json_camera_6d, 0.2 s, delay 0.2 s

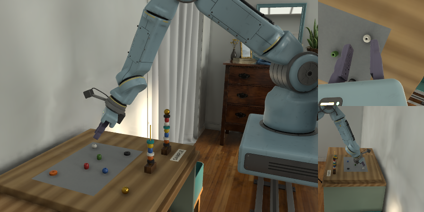R -195 81 862, -57 81 14, -14 -26 96, 32. Base. Camera 1144, 1 -96 -26
{"arm": {"position": [-0.195, 0.081, 0.862], "rotation": [-0.812, -0.523, -0.258, -0.138, -0.259, 0.956], "gripper": 0.032}, "base": [0.000, 0.000, 0.000]}

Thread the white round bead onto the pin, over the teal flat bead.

{"arm": {"position": [-0.201, 0.087, 0.868], "rotation": [-0.807, -0.531, -0.258, -0.134, -0.260, 0.956], "gripper": 0.032}, "base": [0.000, 0.000, 0.000]}
